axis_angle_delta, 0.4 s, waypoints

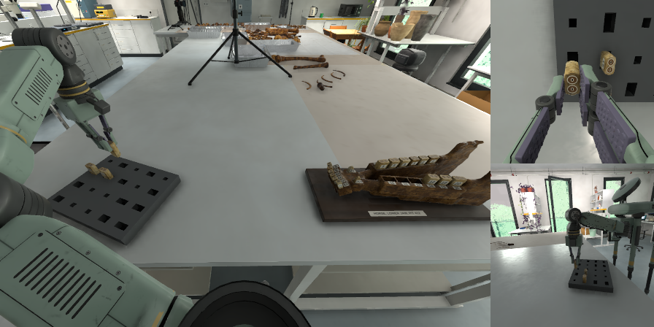R 687 412 124, 0 0 -100, -93 37 0, 16. Base. Head -1 43. Camera 239 -1 450, 73 -1 -68, -1 -100 0

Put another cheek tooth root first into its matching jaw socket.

position: -2.2 -14.4 3.0; rotation: -0.03 -0.04 1.00 2.5; gripper: 1.0
